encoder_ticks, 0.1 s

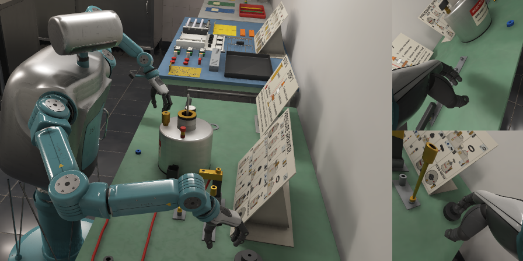R joints 81 61 -55 76 84 -62 -13, 648 -417 97, -1 1 -100, 93 38 0, 56, tips 15 12 124, 23 82 125, 6 82 125. L joints 67 124 -81 134 115 -24 -39, 332 419 69, 0 0 -100, -87 50 0, 40, tips 15 -19 124, 24 -74 125, 7 -75 125. Torso joints 144. Base. Camera 605 -1226 868, -5 88 -48, 99 10 6
2965,2742,1426,2911,3001,1338,1895,56,15,12,124,23,82,125,6,82,125,2805,3460,1128,3575,3356,1779,1604,40,15,-19,124,24,-74,125,7,-75,125,144,0,0,2048

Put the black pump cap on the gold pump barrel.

3026,2617,1421,2743,2955,1328,1849,56,15,11,124,23,82,125,6,82,125,2806,3460,1126,3575,3358,1779,1602,40,15,-19,124,24,-75,125,7,-75,125,144,0,0,2048
